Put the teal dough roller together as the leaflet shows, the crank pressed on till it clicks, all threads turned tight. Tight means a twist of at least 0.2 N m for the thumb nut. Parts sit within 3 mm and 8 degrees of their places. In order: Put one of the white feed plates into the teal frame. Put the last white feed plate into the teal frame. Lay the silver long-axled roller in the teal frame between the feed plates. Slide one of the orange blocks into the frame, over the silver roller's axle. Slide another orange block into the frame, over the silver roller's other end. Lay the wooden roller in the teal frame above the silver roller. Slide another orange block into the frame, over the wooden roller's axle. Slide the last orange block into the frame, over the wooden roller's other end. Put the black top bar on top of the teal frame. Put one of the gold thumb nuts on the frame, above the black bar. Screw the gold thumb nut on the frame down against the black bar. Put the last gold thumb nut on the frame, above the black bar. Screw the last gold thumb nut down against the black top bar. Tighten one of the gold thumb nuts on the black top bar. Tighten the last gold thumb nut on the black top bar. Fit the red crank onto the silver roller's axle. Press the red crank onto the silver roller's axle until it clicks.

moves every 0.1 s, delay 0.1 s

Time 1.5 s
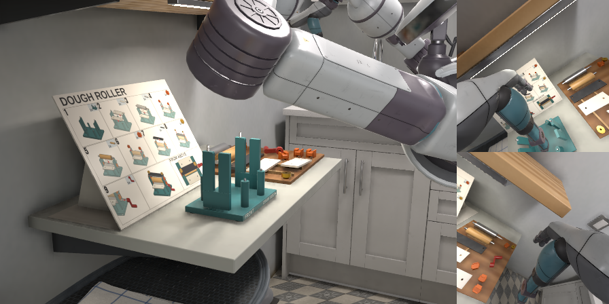C513 R557514650500600500411500546119t521486652i530630654m506630655e669520680 L507520540500600500589500455119t521514652i530370654m506370654e502502422

hold
B496498500
B484494501
B469489502
B457484502
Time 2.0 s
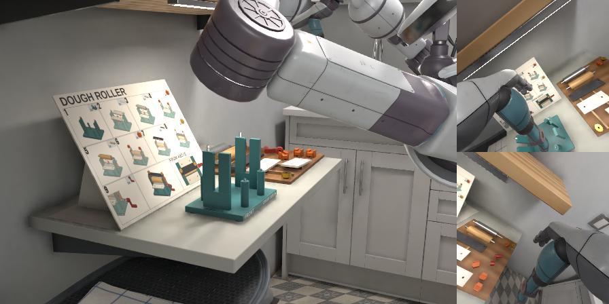C513 R560515650501600500411501545119t521486652i530630654m506630655e671520680 L510521540501600500589499455119t521514652i530370654m506370654e505502421

B451481502
B450480503
B455482503
B465487502
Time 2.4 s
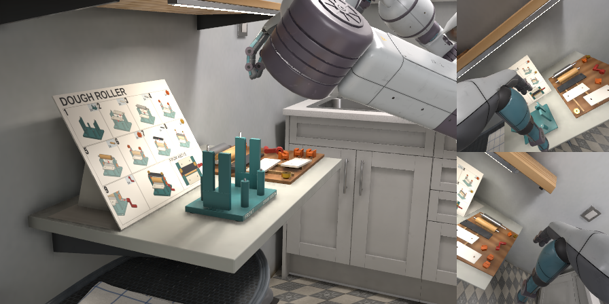C513 R584513647500600500411500545119t521486652i530630654m506630655e692520678 L534519536499600500590501456119t521514652i530370654m506370654e527502418

B480493501
hold
hold
hold
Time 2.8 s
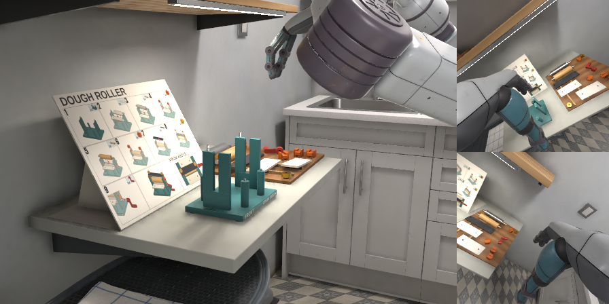C513 R592513645499600500410499544119t521486652i530630654m506630655e702520677 L542519535499600500590501456119t521514652i530370654m506370654e539502417

hold
hold
hold
hold
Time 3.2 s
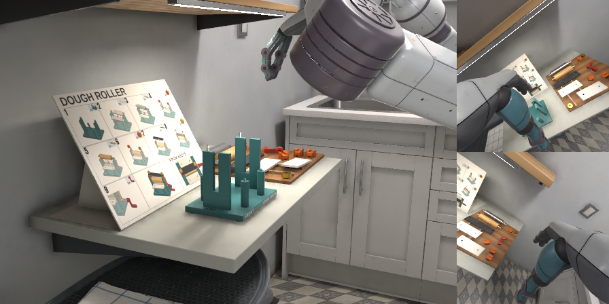C513 R590514646500600500410500544119t521486652i530630654m506630655e701520677 L541520535500600500590500456119t521514652i530370654m506370654e538502417

hold
hold
hold
hold
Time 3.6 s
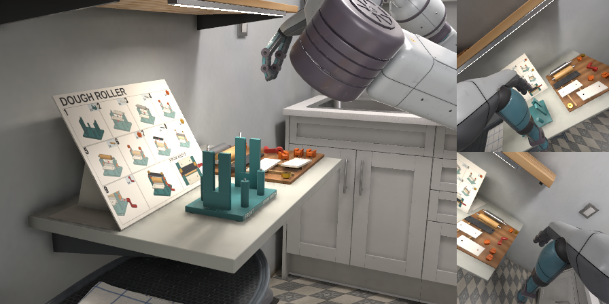C513 R590514646500600500410500544119t521486652i530630654m506630655e701520677 L541520535500600500590500456119t521514652i530370654m506370654e538502417

Ri498500500m500484500
Ri495500500m500452488
Ri493500499m502431459
Ri494500499m503444442
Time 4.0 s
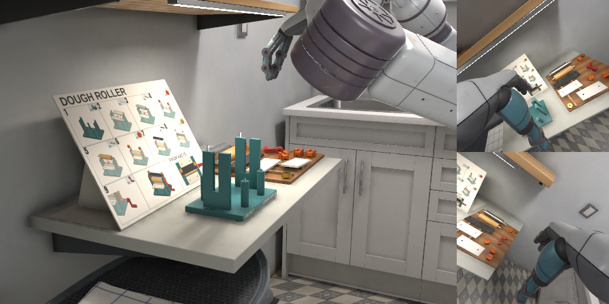C513 R590514646500600500410500544106t521486652i527629653m506596649e701520677 L541520535500600500590500456119t521514652i530370654m506370654e538502417

Rm503473453
hold
Rm500499493
hold
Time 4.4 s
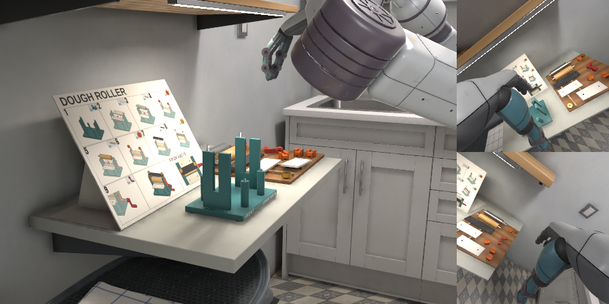C513 R590514646500600500410500544085t521486652i522629653m509554594e701520677 L541520535500600500590500456119t521514652i530370654m506370654e538502417

hold
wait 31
Rt500501500i499492502 L501507509t500499500i500501500m500501500
Rt500505501i499488502 L502515520t500496501i500504501m500505500
Rt500508501i500486501 L503524532t500492501i500508501m500508500
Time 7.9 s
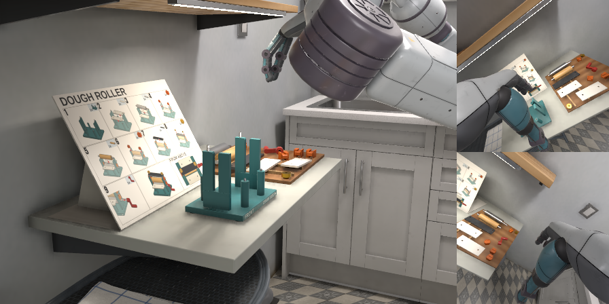C513 R590514645500600500410500544082t522487652i521625654m508554593e701520677 L541522538500600500590500456119t522513652i530372654m506370654e538502418

Rt500510501i500488500 L505529541t500490501i500510501m500510500e486501537
Rt500510500i500490500 L507534547t500489500i500510500m500511500e486501545
Rt500510500i500490500 L508534549t500490500i500510500m500511500e486504549
Rt500510500i500489500 L508536550t500490500i500510500m500511500e488505551
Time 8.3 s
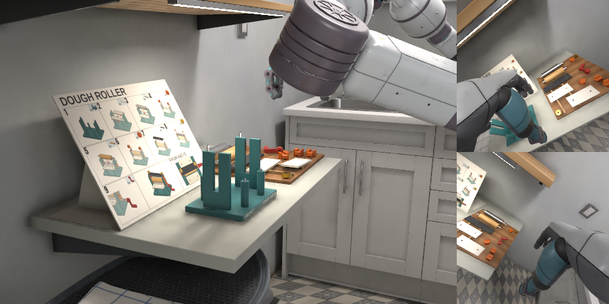C513 R590514646500600500410500544062t522499653i521609654m508554593e701520677 L544535556500600499590500456097t522501653i530384655m506383654e532503434

Rt500511500i500489500 L508536550t500489500i500510500m500511500
Rt500512500i500489500 L509538549t500488500i500511500m500511500
Rt500512500i501489500 L509539549t500494500i500504500m500506500
Rt500511500i501489500 L509542547t500492500i500504500e496515551
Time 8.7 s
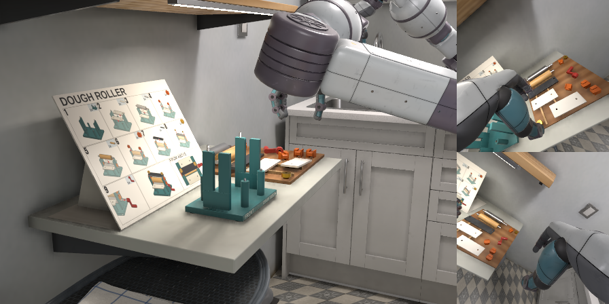C513 R590514646500600500410500544042t522513653i521595654m508554593e701520677 L548551577500600499590500456070t522487653i530397655m506397654e527506456

Rt500510500i501489500 L508543544t500501500i500501500m500501500e498515546
Rt500510500i501489500 L507542539t500498500i500504500m500504500e499518541
Rt499510500i500496500 L505540533t500495500i500504500m500503500e499520535
Rt500510500i501496500 L503533521t501481498i500512499m500506499e500516522
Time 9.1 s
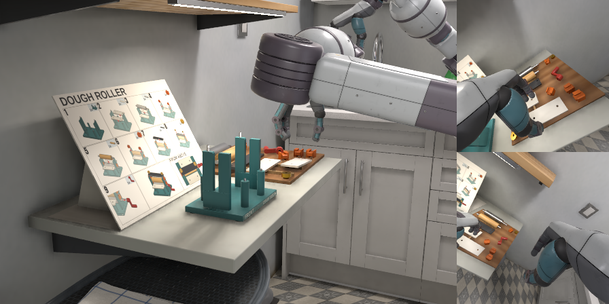C513 R590514646500600500410500544023t521525653i523582655m508554593e701520677 L551569596500600499590499456065t522485653i530400655m506400655e525514477

Rt500510500i500498500 L501526510500500500500t500499500i500501500m500501500e499514511
Rt501505499i501492499m500500499 L500517504t499504500
Rt500499500i499500500m500501500 L500512501
Rt500501500i500501500m500500501 L500507500
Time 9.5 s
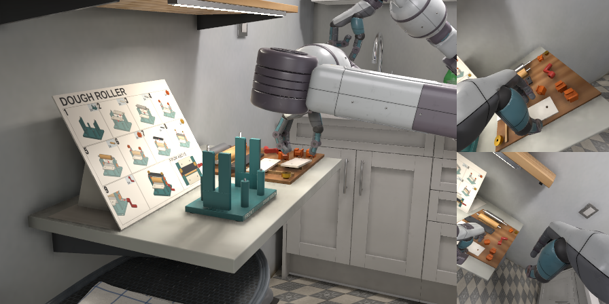C513 R590514646500600500410500544011t522535653i524577654m508554592e702520677 L552579600500600499590499456058t521480653i530403655m506402654e525520484

Rt500504499i500497499m501500500
Rt501516496i502484496m500500496
Rt500501501i500501501m500500499
Rt500503500i500499500 L500500500
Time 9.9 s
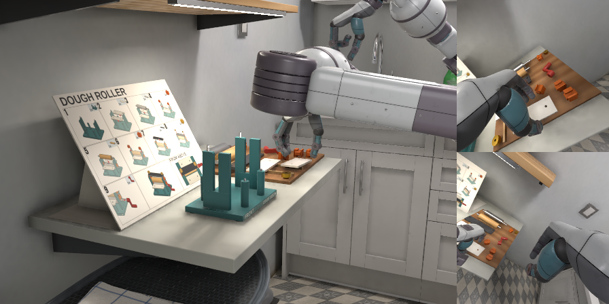C513 R590514646500600500410500544000t522542651i525570652m509555591e702520677 L552581600500600499590499456060t521482653i530402655m506402654e525521484

Rt499494502i498510502m500500502 L500507500
Ri499505501 L500513500501500501500
Rm500500501 L500514500
L500510500
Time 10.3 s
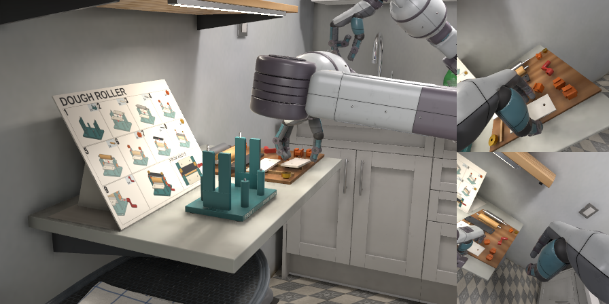C513 R590514646500600500410500544008t521538653i523578655m509555592e702520677 L552584600499600500590500456060t521482653i530402655m506402654e525523484

Rt500499500
hold
L500500500
hold
Lt500498500i500502500m500502500
L499500500t500495500i500506500m500505500
